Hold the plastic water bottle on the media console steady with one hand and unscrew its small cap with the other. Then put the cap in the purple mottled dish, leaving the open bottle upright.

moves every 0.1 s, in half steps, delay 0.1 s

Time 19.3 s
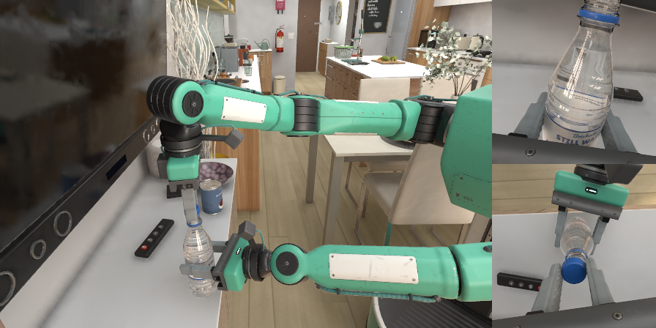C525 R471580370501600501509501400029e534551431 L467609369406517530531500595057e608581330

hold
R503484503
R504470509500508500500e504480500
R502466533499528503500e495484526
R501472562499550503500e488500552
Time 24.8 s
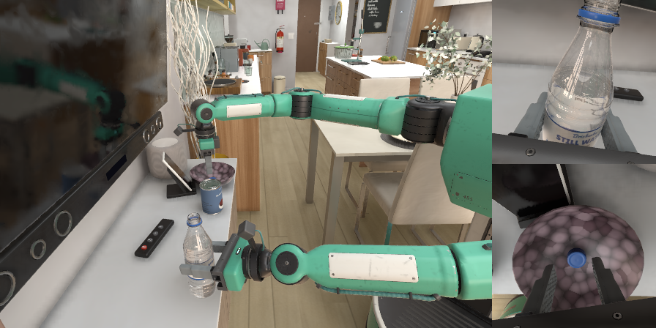C525 R466613486500600499485501599044e553566517 L467609369406517530531500595057e608581331

R506422433
R508432417502498499500
R508440406
R509440404501496502500
R509444404
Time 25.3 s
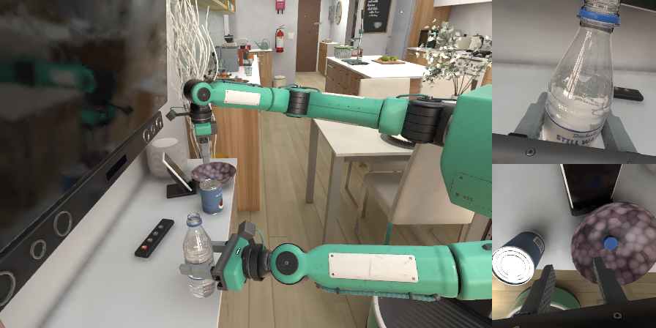C525 R467595466501600500483500599047e547562508 L467609369406517530531500595057e608581331

R509448402500496500503
R508450400
R509454398500496500500e470476430
R509458398e475474430
R509460398500496500500
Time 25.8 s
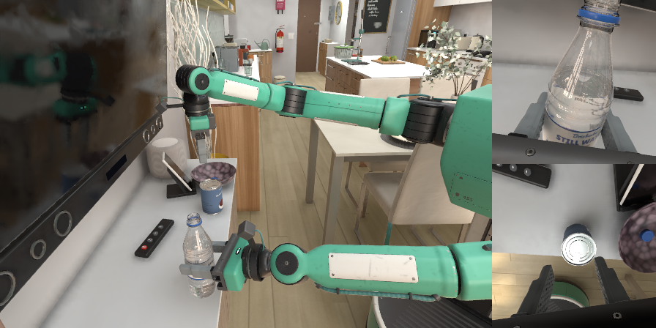C525 R468583440500600500479500598050e539557493 L467609369406517530531500595057e608581331

R510464395
R509468393501496502504
R509472393
R509476393498496501500
R511482392498496501500e488480406
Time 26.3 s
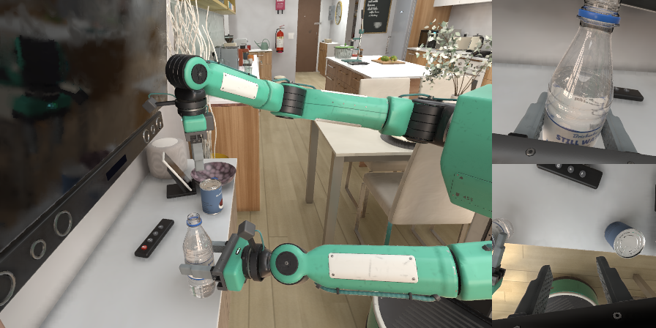C525 R469575412500600500477500597054e533551472 L467609369406517530531500595057e608581331

R510486390500496500500e498478404
R510490390
R509494391501496502504
R509498398
R509500408498496501500
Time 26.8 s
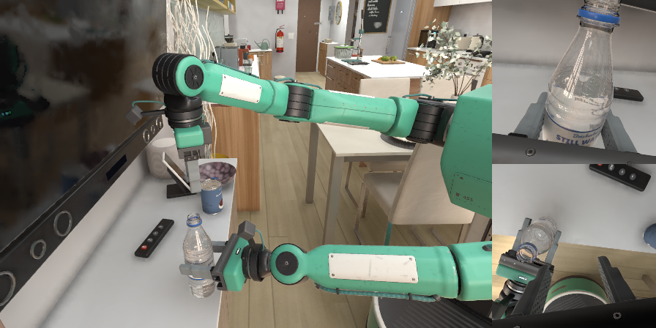C525 R470573383501600500473500596058e533546447 L467609369406517530531500595057e608581331

R509500430
R507500452
R504498477501500502500
R503498492
hold
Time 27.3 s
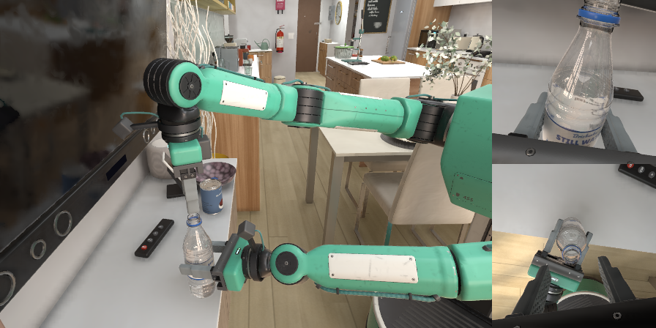C525 R471573370501600500472500596058e536545430 L467609369406517530531500595057e608581331

hold
R506514498
R507530495500500500495
R505538496
R505538496500500500491
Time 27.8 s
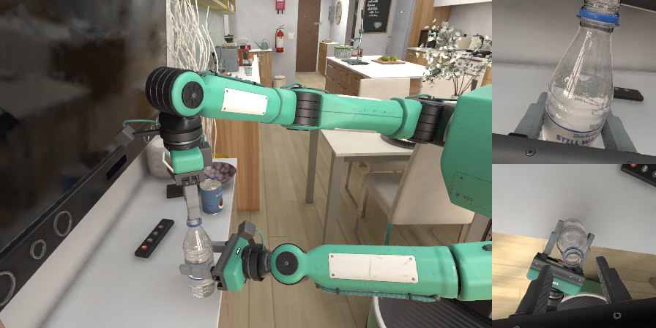C525 R471578369500600500472500596053e535547431 L467609369406517530531500595057e608581331

R504534499
R504530499
R504516500e500506500
hold
R503496501
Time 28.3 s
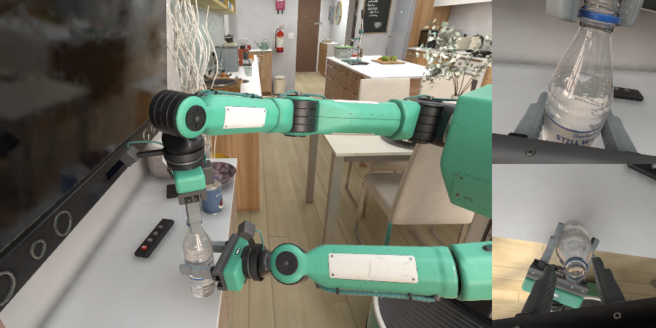C525 R472585369501600500472500596044e534551433 L467609369406517530531500595057e608581331

R502498499498500501472
hold
hold
hold
L507498502500500500524
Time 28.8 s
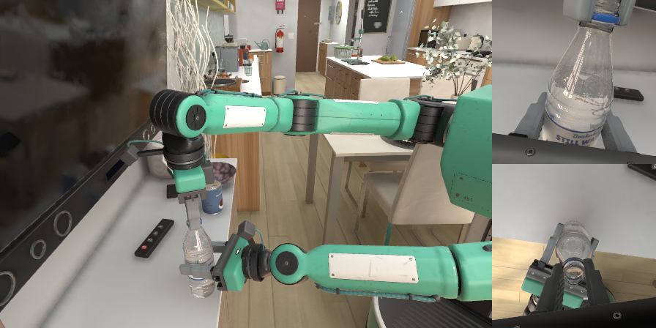C525 R472585369500600499472501596023e534551434 L467609368406517530530500595057e608581331

hold
hold
R504496500
L506496500498500501514
hold
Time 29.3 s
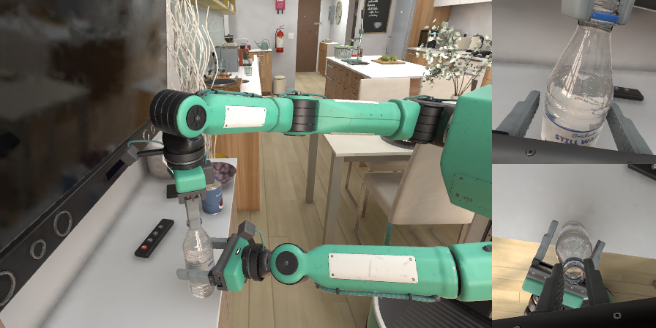C525 R472585369500600500472500596024e534551434 L467609369406518530530500595091e608581330

R504494500 L509496501
R504484500 L519496499
R504474500 L532494494
R504464499 L550486485
R506464500 L564478481
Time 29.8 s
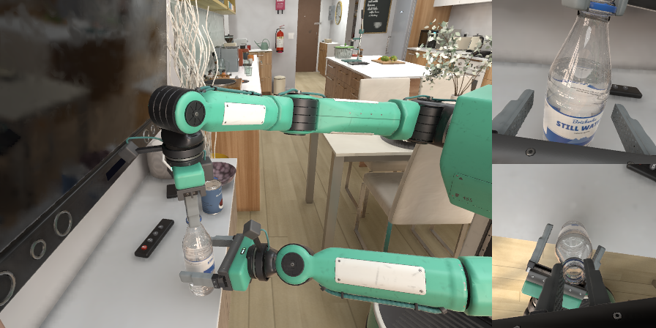C525 R471583369501600500472501596024e534550433 L471608368406518530530501595095e610585325

R504472500 L571472478
L572468480
L567466480
L562468482
L549472487
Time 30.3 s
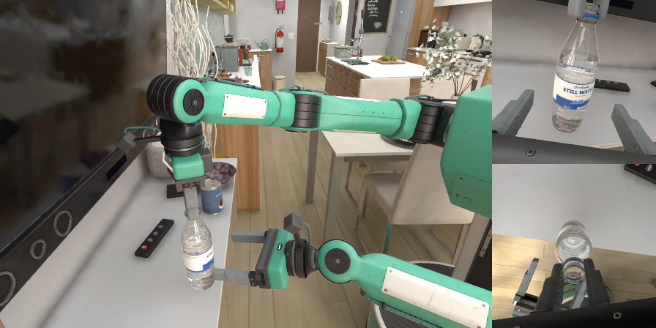C525 R471579368500600499472501596024e535548432 L488601362406518529530501595095e622596305

L536478492
R505494502 L520488496
hold
hold
hold
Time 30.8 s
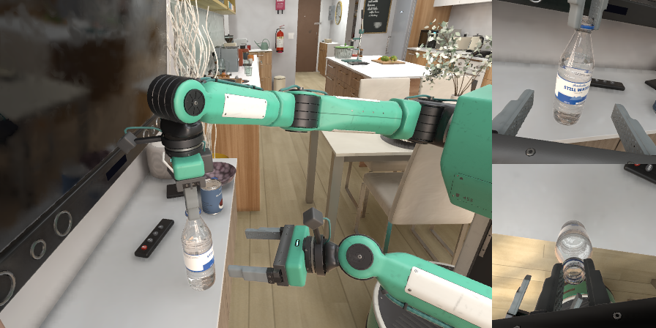C525 R472579369500600499472501596024e535548432 L494598360406518530530501595095e627596298

hold
hold
R504492500 L501496502
L499496503
hold
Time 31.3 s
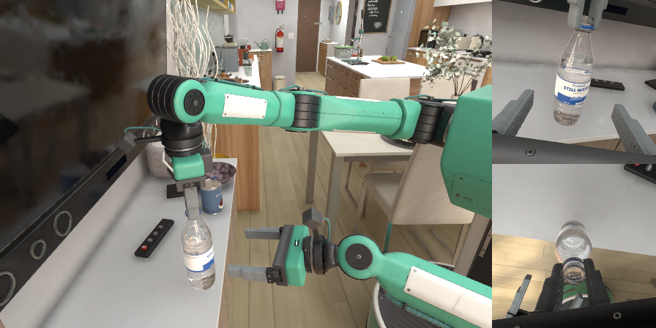C525 R472579369500600499472501596024e535548432 L493598360406518530530501595095e626596299

hold
hold
R499494513
R492494529
R483494554
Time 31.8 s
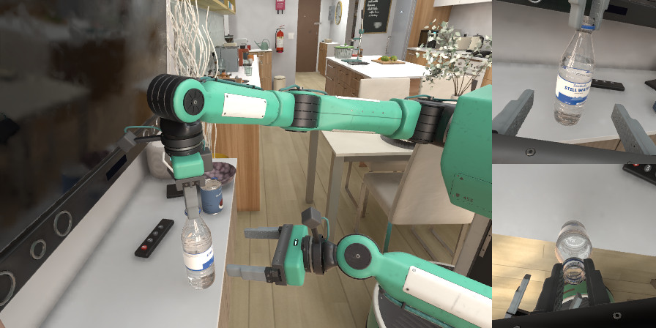C525 R471579370500600499472501596024e535548433 L493598360406518530530501595095e626596299

R476494570
R470492583
R470492583e494498539
R474494575502500499500e501496534
R480496559
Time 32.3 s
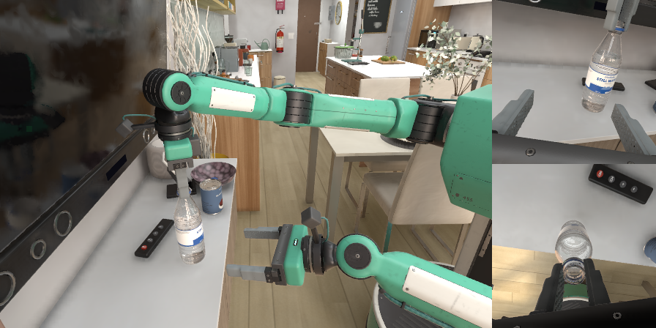C525 R463579389500600499472501596024e532549445 L493598361406518530530501595095e626596299

R490504534
R497514514
R503522503
R504520500
R504510500
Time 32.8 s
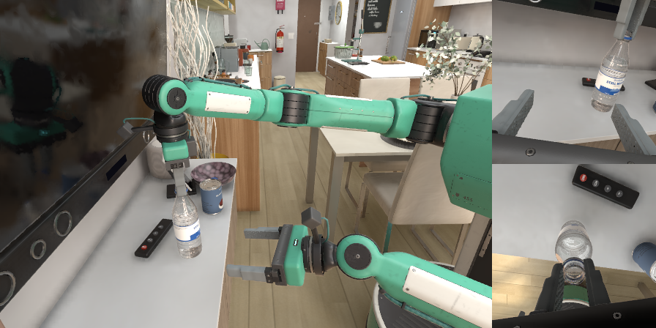C525 R461584396500600500472500596024e532551450 L493598361406518530530501595095e626596299

hold
hold
R504494500500500500500
R504498500500500500516
hold
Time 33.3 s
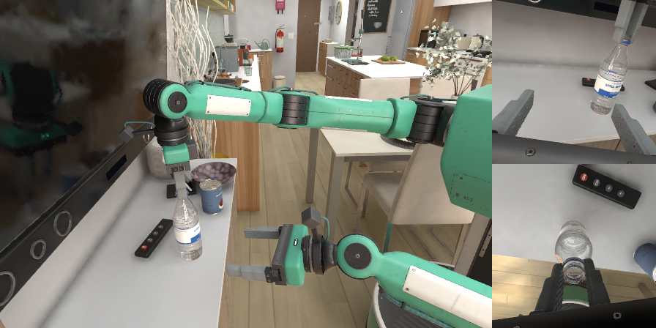C525 R461585396500600500472500596024e532552451 L493598361406518530530501595095e626596299

hold
hold
R504498499500500500510
hold
R504496500
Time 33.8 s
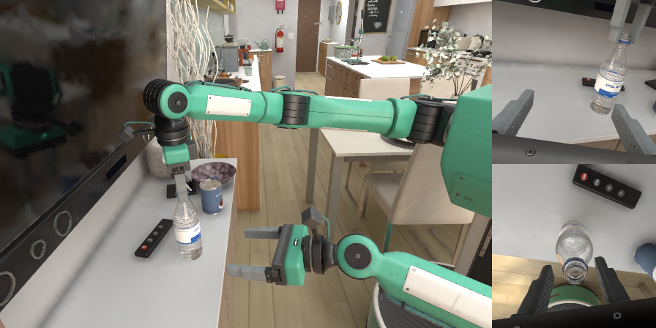C525 R461585396500600500472500596050e532552451 L493598361406518530530501595095e626596299

R503484501
R503466501
R508446499
R519434499500500500509
R542432498
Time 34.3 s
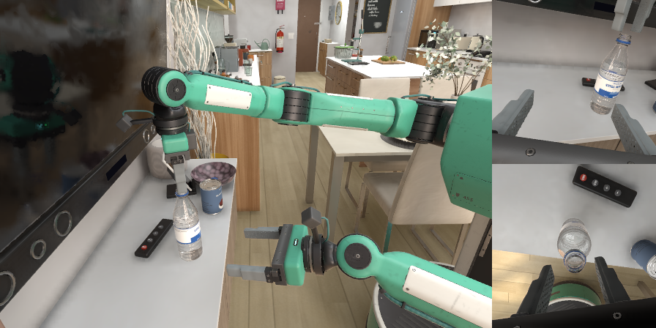C525 R461578396501600500472500596050e532549450 L493598361406518530530501595095e626596299

R564440498501500502517e501478534
R573450499e507474549
R573460499500500500503e509466546
R559470498e508470531
R542478498e507476519
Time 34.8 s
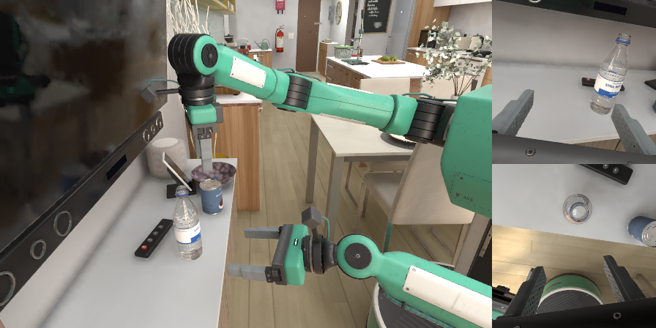C525 R477565395500600500472500596070e534542459 L493598361406518530530501595095e626596299

R523490499e501486504
hold
R502498499
hold
hold
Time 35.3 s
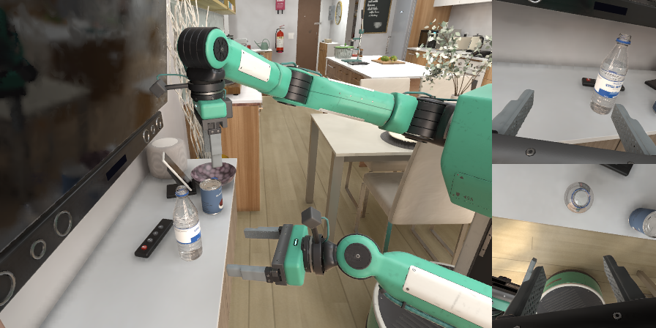C525 R481563395500600500472500596070e535539463 L493598361406518530530501595095e626596299

hold
hold
L502498499
hold
hold
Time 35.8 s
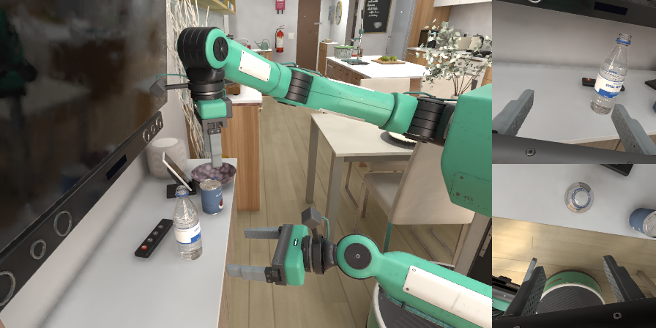C525 R481563395501600500472500596070e535539463 L493598361406518530530501595095e626596299

hold
hold
hold
hold
hold
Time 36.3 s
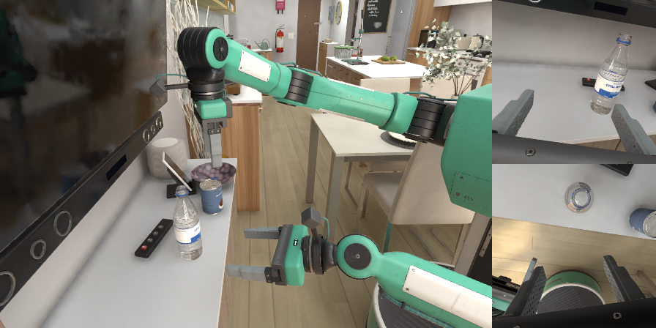C525 R481563395501600500472500596070e535539463 L493598361406518530530501595095e626596299

done
